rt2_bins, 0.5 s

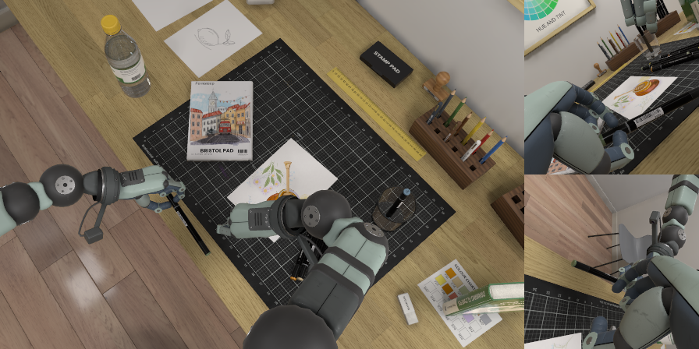R 495 -307 113, 28 12 -95, -5 99 11, 21, tips 14 16 90, 14 63 91, 5 36 62, -8 34 55. L 560 -176 69, -13 -47 -87, -41 83 -39, 2, tips 16 -28 91, 16 -47 92, 5 -38 53, -9 -36 47. Camera 252 -327 945, 38 -1 -93, -3 -100 0

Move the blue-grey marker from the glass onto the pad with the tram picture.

0 129 78 131 108 80 84 189 128 128 128 128 128 128 128 128 128 128 128 128 137 136 133 128 125 161 255 128 128 128 128 128 128 128 128 128 128 128 128
